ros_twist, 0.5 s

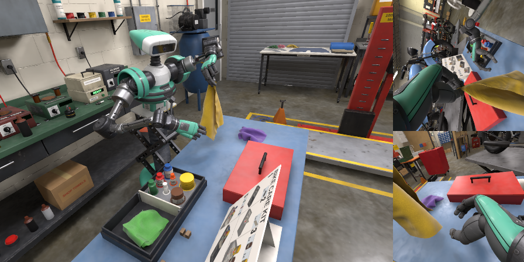R 525 -233 165, -6 76 -65, 100 9 0, 33, tips 15 23 125, 23 71 125, 7 70 125, -10 40 66, -21 40 59. L 532 -95 363, 51 -9 -85, -1 99 -12, 0, tips 15 -43 125, 25 -50 125, 7 -51 127, -10 -43 56, -22 -41 51. Base. Camera 1037 -955 663, -51 70 -49, 82 56 -5

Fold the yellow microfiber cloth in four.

right_twist: {linear: {x: 0.000, y: 0.000, z: 0.000}, angular: {x: 0.00, y: 0.00, z: 0.00}}
right_gripper: {position: 0.033}
right_thumb: {thumb_x: 0.000, thumb_y: 0.000, thumb_z: 0.000}
right_index: {index_x: 0.000, index_y: 0.000, index_z: 0.000}
right_middle: {middle_x: 0.000, middle_y: 0.000, middle_z: 0.000}
right_ring: {ring_x: 0.000, ring_y: 0.000, ring_z: 0.000}
right_little: {little_x: 0.000, little_y: 0.000, little_z: 0.000}
left_twist: {linear: {x: -0.002, y: 0.003, z: 0.000}, angular: {x: 0.11, y: -0.11, z: -0.28}}
left_gripper: {position: 0.000}
left_thumb: {thumb_x: 0.000, thumb_y: 0.000, thumb_z: 0.000}
left_index: {index_x: 0.000, index_y: 0.000, index_z: 0.000}
left_middle: {middle_x: 0.000, middle_y: 0.000, middle_z: 0.000}
left_ring: {ring_x: 0.000, ring_y: 0.000, ring_z: 0.000}
left_little: {little_x: 0.000, little_y: 0.000, little_z: 0.000}
cmd_vel: {linear: {x: 0.000, y: 0.000}, angular: {z: 0.000}}
